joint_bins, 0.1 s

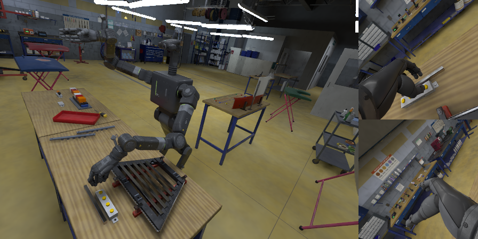R joints 106 48 -59 104 -142 84 -42, 555 -243 1530, 87 47 -11, 47 -88 -1, 96, tips 15 -12 123, 21 106 124, 4 106 125, -13 107 122, -28 104 102. L joints 40 22 -16 73 24 -64 7, 642 286 943, 11 -1 -99, -99 4 -12, 25, tips 15 -27 125, 24 -67 126, 6 -67 126, -10 -40 66, -21 -39 60. Torso joints 391. Base. Camera 852 894 1587, -68 -60 -43, -70 69 15

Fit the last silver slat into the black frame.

128 128 128 128 128 128 128 255 128 128 128 128 128 128 128 128 128 128 128 128 128 128 128 138 121 125 108 127 131 125 66 128 128 128 128 128 128 128 128 128 128 128 128 128 128 128 128 128 128 128
